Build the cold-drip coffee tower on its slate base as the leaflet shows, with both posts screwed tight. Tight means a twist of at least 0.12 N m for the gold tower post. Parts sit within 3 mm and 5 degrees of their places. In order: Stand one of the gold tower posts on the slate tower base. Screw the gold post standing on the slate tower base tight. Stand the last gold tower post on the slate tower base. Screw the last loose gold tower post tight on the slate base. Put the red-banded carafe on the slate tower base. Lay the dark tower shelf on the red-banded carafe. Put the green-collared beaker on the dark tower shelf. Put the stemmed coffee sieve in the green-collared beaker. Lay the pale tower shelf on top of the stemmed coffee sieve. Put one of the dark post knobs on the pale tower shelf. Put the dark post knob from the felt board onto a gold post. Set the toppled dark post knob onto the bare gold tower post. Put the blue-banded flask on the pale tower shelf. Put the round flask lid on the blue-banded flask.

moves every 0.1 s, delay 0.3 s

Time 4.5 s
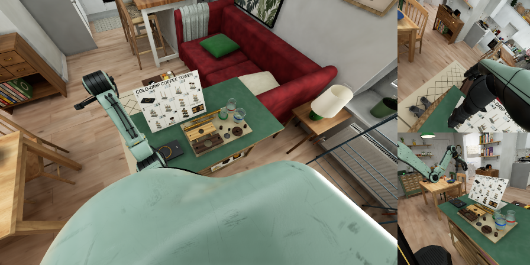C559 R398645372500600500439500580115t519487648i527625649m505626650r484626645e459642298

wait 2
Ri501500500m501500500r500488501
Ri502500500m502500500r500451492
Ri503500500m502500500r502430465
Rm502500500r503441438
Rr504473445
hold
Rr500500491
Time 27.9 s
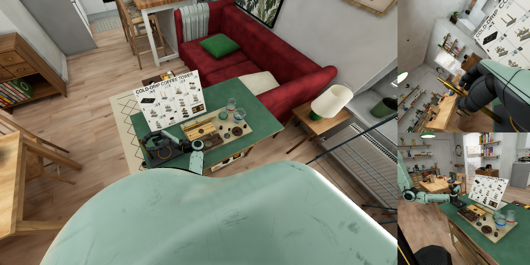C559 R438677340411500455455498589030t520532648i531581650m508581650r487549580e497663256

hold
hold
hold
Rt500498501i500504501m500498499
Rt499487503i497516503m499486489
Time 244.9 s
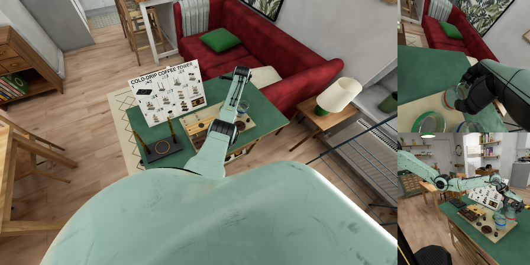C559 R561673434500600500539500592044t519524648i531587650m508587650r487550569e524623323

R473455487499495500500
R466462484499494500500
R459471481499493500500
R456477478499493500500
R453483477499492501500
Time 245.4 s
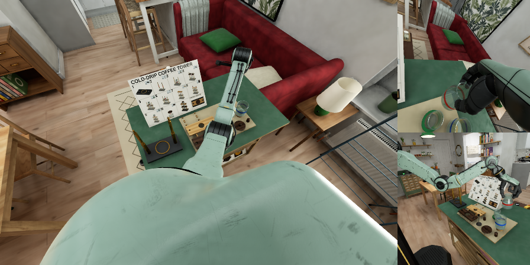C559 R551651429500600501533499594044t519524648i531587650m508587650r487552568e521625323

R452487477499492501500
R452491476498492501500
R451495475498491501500
R450498475499491500500
R451500474499491500500
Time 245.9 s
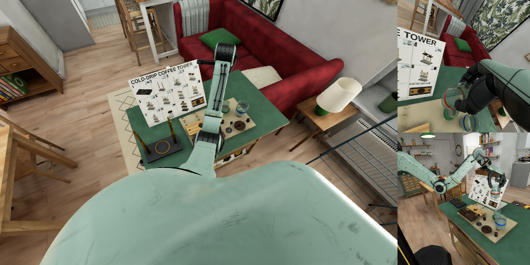C559 R523640416500600501518499598044t519524648i531587650m508587650r487552568e509634317

R451502474499491501500
R452504473499492501500
R453505473499492500500
R453506473499491500500
R452508472499491501500
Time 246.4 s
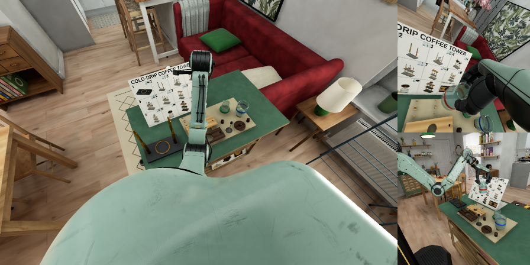C559 R499640403500600501503499600044t519524648i531587650m508587650r487552568e501641310

R453510471499491501500
R455511470499490500500
R456512470499490500500
R457514469499490501500
R459516467499489501500
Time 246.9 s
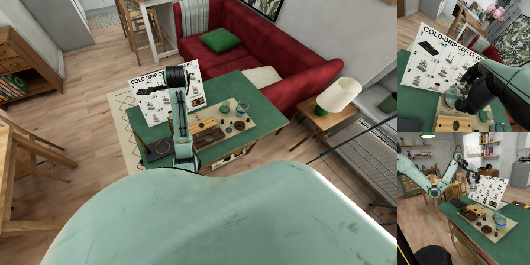C559 R473644387500600501487499599044t519524648i531587650m508587650r487552568e490649300

R462517466499489501500
R466520464499488501500
R472523463500487500500
R483525464500487500500
R495525467499487501500
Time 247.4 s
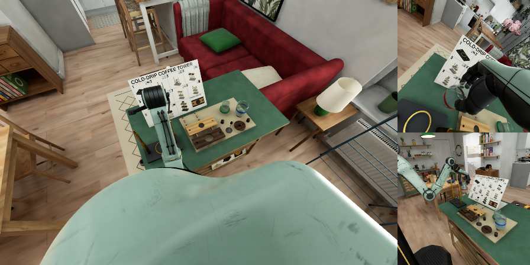C559 R449654366500600500464500593044t519524648i531587650m508587650r487552568e484657282

R506525471499488501500
R514524476500489501500
R515522484500492501500
R509519492499496500500
R504514497499498500500
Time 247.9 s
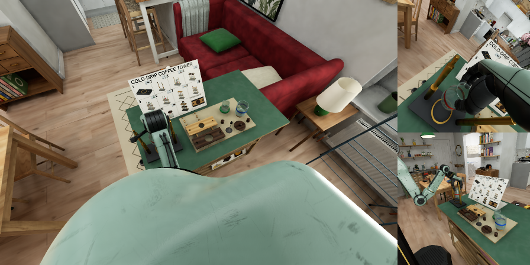C559 R447668349500600501443500582044t519524648i531587650m508587650r487552568e491663262

R501507499
hold
hold
hold
R500500500
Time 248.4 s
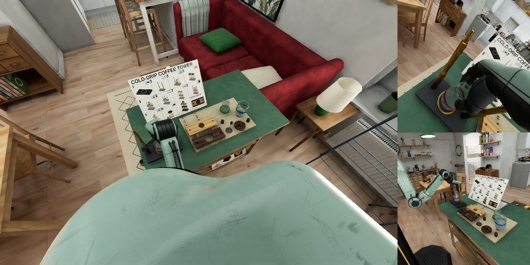C559 R450675347499600500440500580044t519524648i531587650m508587650r487552568e493663256

R500502500
R501504500501500499500
R501504499
R501504499
R500504499
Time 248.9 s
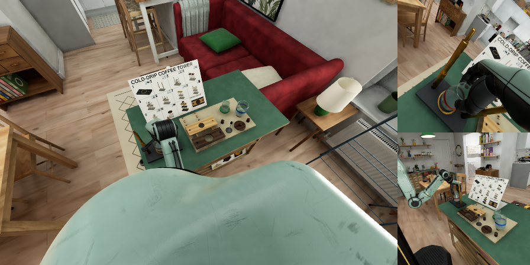C559 R450675347500600501440500580044t519524648i531587650m508587650r487552568e493663255

R500504500
R500504500
R501504499
R500504499501500499500
R500504500
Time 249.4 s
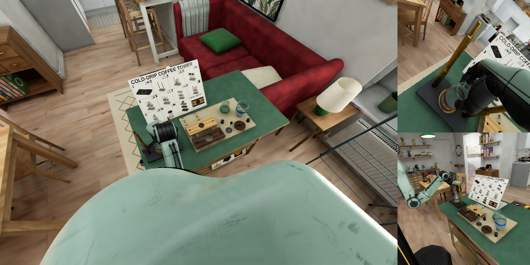C559 R450678346500600501440500580044t519524648i531587650m508587650r487552568e494663253

R500505500500500500500
R500504500
hold
hold
Rt501506499i499497499m500497499
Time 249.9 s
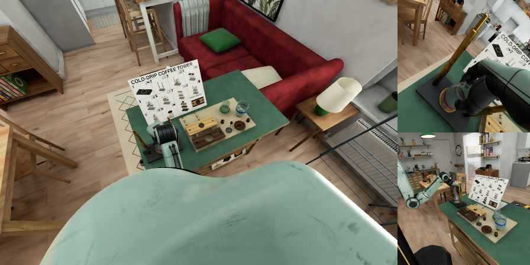C559 R450681346501600501440500580044t519524648i531587650m508587650r487552568e494664252

Rt500499500i500499500m500499500
Ri500501500m500501500
hold
Rt500499500i500501500m500501500
Ri500502500m500502500
Rt500495500i500505500m500506500r500500501
Ri500506500m500506500r500498505
Ri500503500m500504500r500499506
Ri500501500r500499506
R500496500r500499506
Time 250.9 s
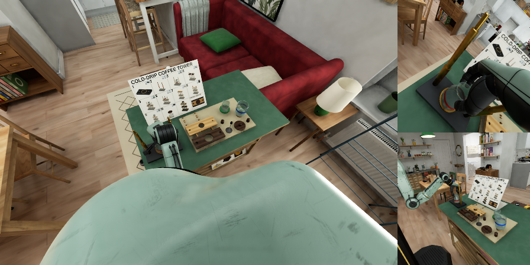C559 R450681346501600501440500580053t519520649i531592650m508593650r487552568e494664252

R500489500r500498505
R500483500r500498504
R500480500
R500484500
R500492500
